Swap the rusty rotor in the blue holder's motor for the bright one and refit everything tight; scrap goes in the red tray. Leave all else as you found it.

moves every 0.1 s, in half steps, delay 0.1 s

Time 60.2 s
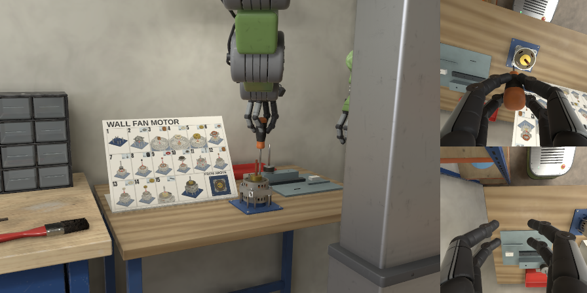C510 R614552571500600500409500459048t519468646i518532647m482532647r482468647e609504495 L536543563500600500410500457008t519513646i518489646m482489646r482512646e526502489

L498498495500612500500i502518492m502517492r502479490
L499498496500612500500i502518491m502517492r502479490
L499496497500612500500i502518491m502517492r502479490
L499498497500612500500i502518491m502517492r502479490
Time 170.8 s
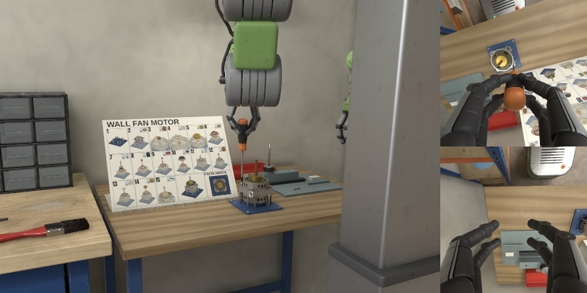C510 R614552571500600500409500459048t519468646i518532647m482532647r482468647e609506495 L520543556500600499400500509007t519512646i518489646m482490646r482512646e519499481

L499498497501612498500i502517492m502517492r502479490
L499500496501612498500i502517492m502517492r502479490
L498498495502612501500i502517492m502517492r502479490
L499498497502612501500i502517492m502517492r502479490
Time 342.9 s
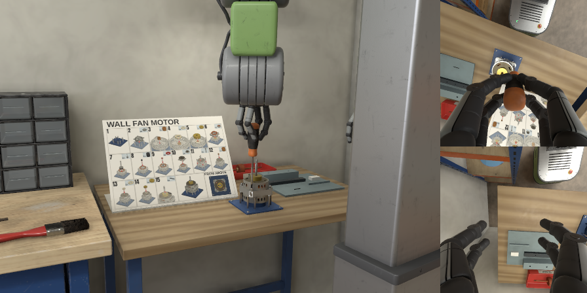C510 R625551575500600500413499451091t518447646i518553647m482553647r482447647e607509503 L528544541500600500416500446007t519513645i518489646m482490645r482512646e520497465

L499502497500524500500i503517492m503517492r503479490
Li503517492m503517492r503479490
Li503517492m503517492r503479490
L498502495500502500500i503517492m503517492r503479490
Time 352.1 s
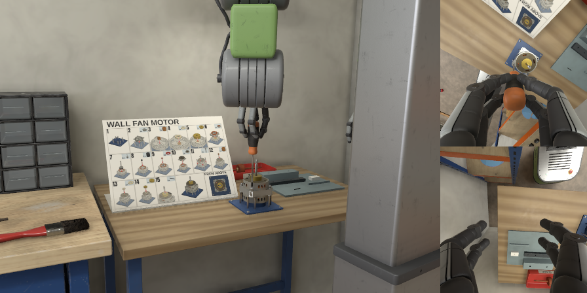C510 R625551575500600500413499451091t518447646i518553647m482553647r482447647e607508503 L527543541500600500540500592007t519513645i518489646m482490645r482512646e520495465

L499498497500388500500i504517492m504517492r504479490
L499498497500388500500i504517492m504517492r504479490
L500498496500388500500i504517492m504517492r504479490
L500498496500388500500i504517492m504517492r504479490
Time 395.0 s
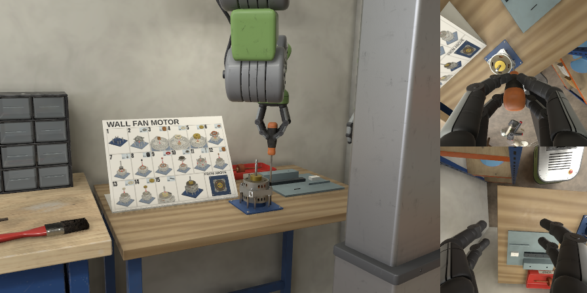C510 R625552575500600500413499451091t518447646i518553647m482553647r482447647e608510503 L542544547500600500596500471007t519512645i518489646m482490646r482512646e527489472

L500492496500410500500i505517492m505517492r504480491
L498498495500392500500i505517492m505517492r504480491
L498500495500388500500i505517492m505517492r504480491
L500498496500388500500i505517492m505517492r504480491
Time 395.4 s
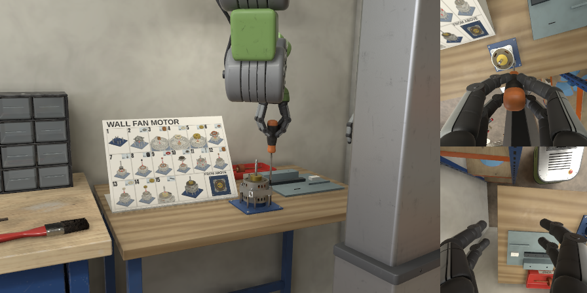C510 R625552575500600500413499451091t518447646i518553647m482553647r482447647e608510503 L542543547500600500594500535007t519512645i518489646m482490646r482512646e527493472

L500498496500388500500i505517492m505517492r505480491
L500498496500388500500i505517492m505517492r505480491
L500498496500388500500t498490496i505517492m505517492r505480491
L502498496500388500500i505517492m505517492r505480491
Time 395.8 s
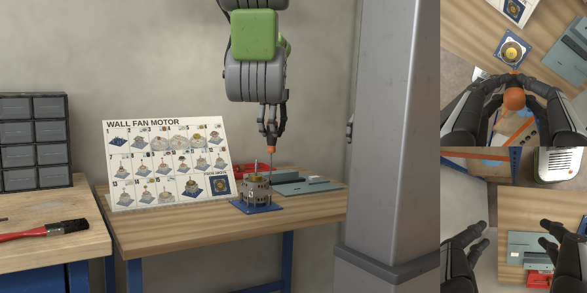C510 R625552575500600500413499451091t518447646i518553647m482553647r482447647e608510503 L542543547500600500538500593007t519512645i518489646m482490646r482512646e527498473

L502498496500388500500i505517492m505517492r505480491
L502498496500388500500i505517492m505517492r505480490
L499498497500388500500i505517492m505517492r505480490e504508506
L499498497500388500500i505517492m505517491r505480490
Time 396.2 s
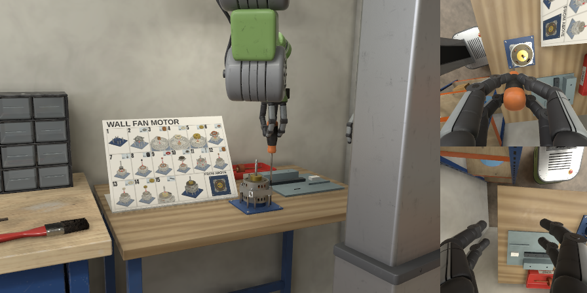C510 R625552575500600500413499451091t518447646i518553647m482553647r482447647e608510503 L543543547500600500457500590007t518513646i518489646m482490646r482512646e527501474

L499498497500388500500i505517492m505517492r505480491
L502498496500388500500i505517492m505517492r505480491e503506508
L501498498500388500500i505517492m505517492r505480491
L501498498500390500500i505517492m505517492r505480490e501500507
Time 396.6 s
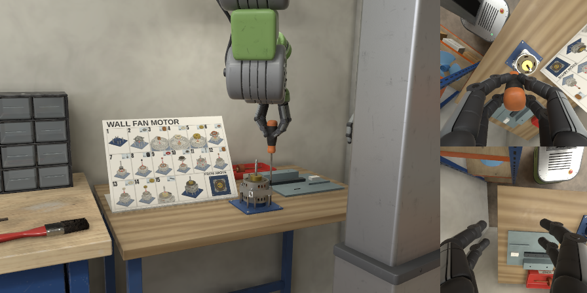C510 R625552575500600500413499451091t518447646i518553647m482553647r482447647e608510503 L543543547500600500404500529007t518513646i518489646m482490645r482512646e528503475

L499498497500390500500i505517492m505517492r505480490e499496506
L499496497500388500500i505517492m505517492r504480490e500496504
L497498496500388500500i505517492m505517492r504480491e499500506
L496498498500388500500i505517492m505517492r504480491e497500505
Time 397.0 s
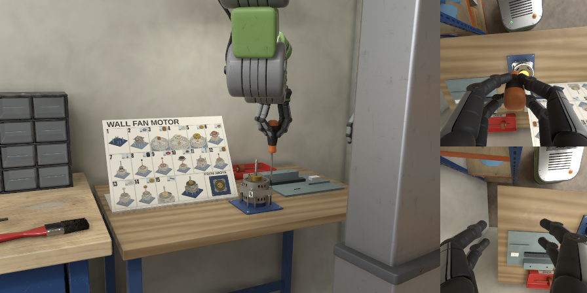C510 R625552575500600500413500451091t518447646i518553647m482553647r482447647e608510503 L543543547500600500414500449007t518513646i518489646m482490645r482512646e528503475

L498498499500390500500i505517492m505517492r504480491e498498504
L499500497500404500500i505517492m505517492r504480490e498500504
L499504497500424500500i505517492m505517492r504480490
L497510496500456500500i505517492m505517492r504480490
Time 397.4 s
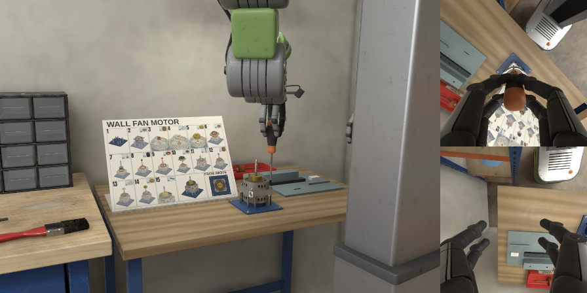C510 R625552575500600500413500451091t518447646i518553647m482553647r482447647e607510503 L543543548500600499471500404007t518513646i518489646m482490645r482512646e528504476

L500510496503492499500i505517492m505517492r504480491
L500508496503532499500i505517492m505517492r504480491
L500504496500554500500i505517492m505517492r504480491
L498504495499540502500i505517492m504517492r504480491
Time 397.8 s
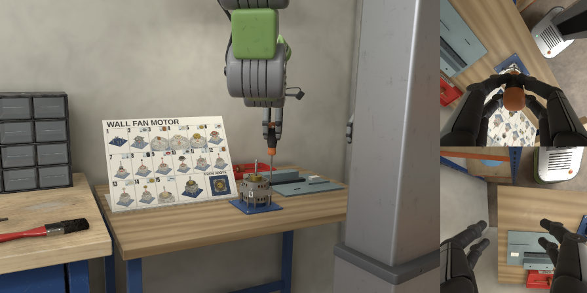C510 R625552575500600500413499451091t518447646i518553647m482553647r482447647e607510503 L543545548500600501469501405007t518512646i518489646m482490645r482512646e528505475

L500504496500516500500i505517492m504517492r504480491
L499504497i505517492m504517492r504480491
Li505517492m504517492r504480491
L497504496500512500500i505517492m504517492r504480491
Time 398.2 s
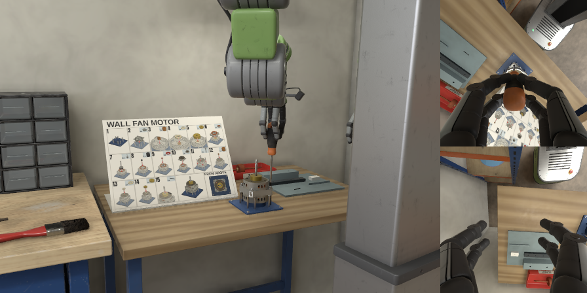C510 R625552575500600500413499451091t518447646i518553647m482553647r482447647e608510503 L543545548500600500458500409007t518512646i518489646m482490645r482512646e528504475

L498504495500552500500i504517492m504517492r504480491
L498504495500592500500i504517492m504517492r504480491e500480496
L501504494500610500500i504517492m504517492r504480491
L501504494500614500500t499489495i504517492m504517492r504480491
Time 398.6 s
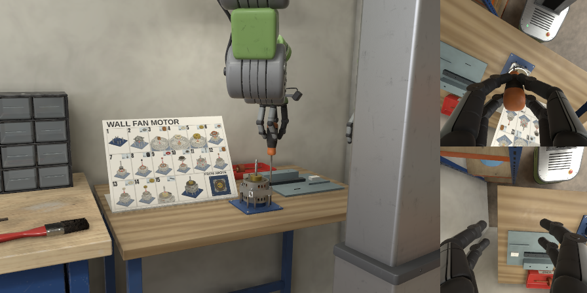C510 R625552575500600500413499451091t518447646i518553647m482553647r482447647e608509503 L543545548500600500423500437007t518512646i518489646m482490645r482512646e527501474

L501504494500616500500i504517492m504517492r504480491
L498504495500616500500i504517492m504517492r504480491
L498504495500614500500i504517492m504517492r504480491
L498504495500614500500i504517492m504517492r504480491
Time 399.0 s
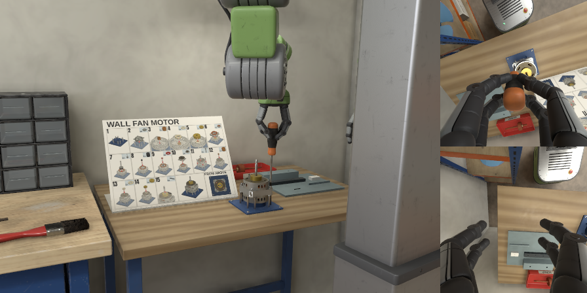C510 R625552575500600500413499451091t518447646i518553647m482553647r482447647e608509503 L543545547500600500401500515007t519512645i518489646m482490645r482512646e527498473

L498504495500614500500i504517492m504517492r504480491
L498504495500614500500i504517492m504517492r504480491e500476496
L498504495500614500500i504517492m504517492r504480491
L498504495500616500500i504517492m504517492r504480491
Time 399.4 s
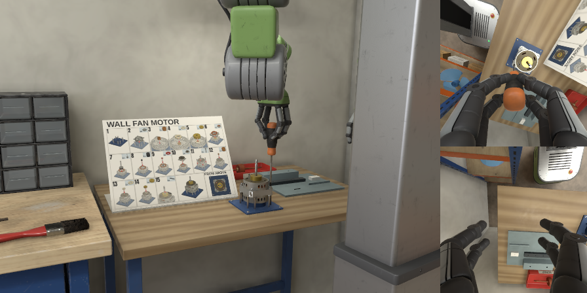C510 R625552575500600500413499451091t518447646i518553647m482553647r482447647e608509503 L543545547500600500444500583007t519512645i518489646m482490645r482512646e527493472

L498504495500614500500i505517492m504517492r504480491
L497504496500614500500i505517492m504517492r504480491e500496500
L497504496500614500500i505517492m504517492r504480491e499504502
L497504496500616500500i505517492m504517492r504480491
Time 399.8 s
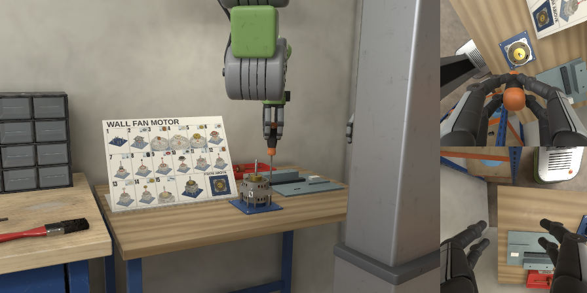C510 R625552575500600500413500451091t518447646i518553647m482553647r482447647e608510503 L542545547500600500523500597007t519512645i518489646m482490645r482512646e527491472

L497504496500616500500i505517492m505517492r504480491e499500502
L497504496500614500500i505517492m505517492r504480491e501506503
L497504496500614500500i505517492m505517492r504480491
L497504496500614500500i505517492m505517492r504480491
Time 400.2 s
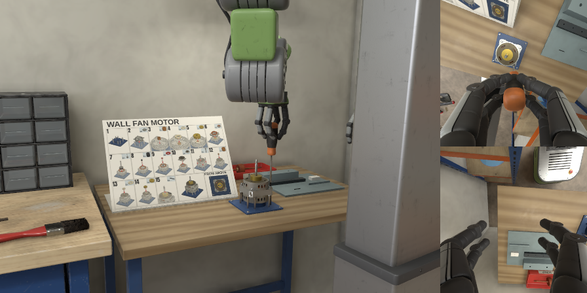C510 R625552575500600500413500451091t518447646i518553647m482553647r482447647e608510503 L542545547500600500587500549007t519512645i518489646m482490645r482512646e527491472

L499504497500614500500i505517492m505517492r504480491
L499504497500608500500i505517492m505517492r504480491
L500504496500580500500i505517492m505517492r504480491
L500502496500550500500i505517492m505517492r504480491
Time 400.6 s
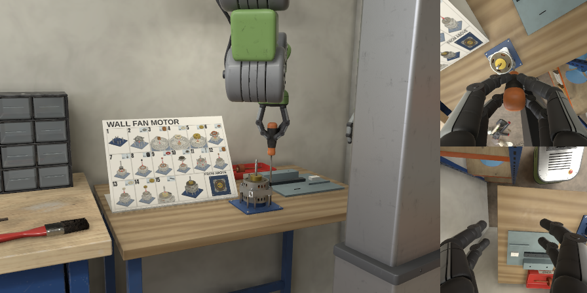C510 R625552575500600500413499451091t518447646i518553647m482553647r482447647e608510503 L542545548500600500596500473007t519512645i518489646m482490645r482512646e527487472

L500492496500524500500i505517492m505517492r505480491
L497486496500498500500i505517492m505517492r505480491
L497486496500452500500i505517492m505517492r505480491
L498492495500410500500i505517492m505517492r505480491
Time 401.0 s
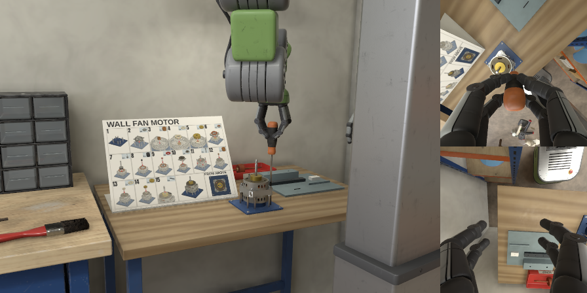C510 R625552575500600500413499451091t518447646i518553647m482553647r482447647e608510503 L542543548500600500594500466007t519512645i518489646m482490645r482512646e527487472

L500498496500392500500i505517492m505517492r505480491
L500498496500388500500i505517492m505517492r505480491
L500498496500388500500i505517492m505517492r505480491
L498498495500388500500i505517492m505517492r505480491
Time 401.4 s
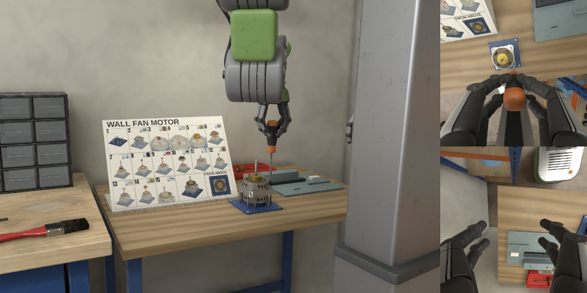C510 R625552575500600500413499451091t518447646i518553647m482553647r482447647e608510503 L542543547500600500590500543007t519512645i518489646m482490645r482512646e527491472

L500498496500388500500i505517492m505517492r505480491
L500498496500388500500i505517492m505517492r505480491
L500498496500388500500i505517492m505517492r505480491
L500500496500388500500i505517492m505517492r505480491
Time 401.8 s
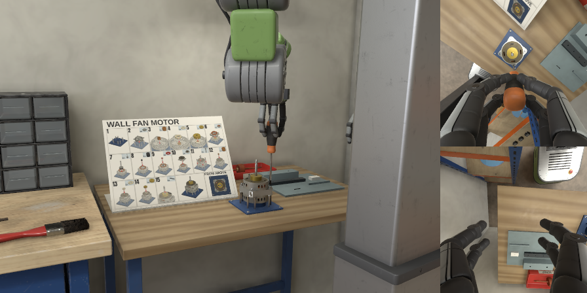C510 R625552575500600500413499451091t518447646i518553647m482553647r482447647e608510503 L542543547500600500530500596007t519512645i518489646m482490645r482512646e527496472

L502498496499388502500i505517492m505517492r505480491
L502498496499388502500i505517492m505517492r505480491
L501498498500388500500i505517492m505517492r505480491
L501498498500390500500i505517492m505517492r505480491
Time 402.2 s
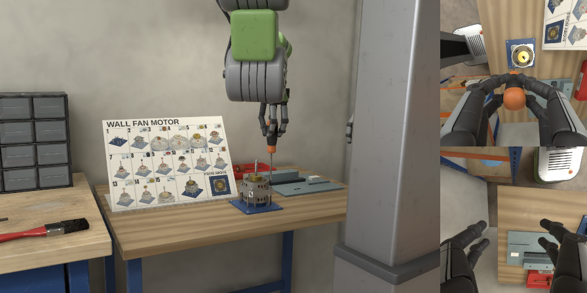C510 R625552575500600500413499451091t518447646i518553647m482553647r482447647e608510503 L543543547500600500449500586007t519512645i518489646m482490645r482512646e528500474

L499498497500390500500i505517492m505517492r505480491
L499498497500388500500i505517492m505517492r505480490
L499498497500388500500i505517492m505517492r505480490e500504504
L499498497500388500500i505517492m505517492r505480491e499496502
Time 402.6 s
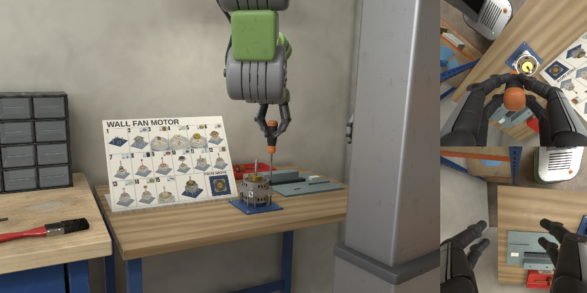C510 R625552575500600500413499451091t518447646i518553647m482553647r482447647e608510503 L543543547500600500402500521007t519512645i518489646m482490645r482512646e528503475

L499498497500388500500i505517492m505517492r505480491e498496504
L499500497500388500500i505517492m505517492r505480491e501500503
L499498497500388500500i505517492m505517492r505480491
L498498499500392500500i505517492m505517492r505480491e500502504
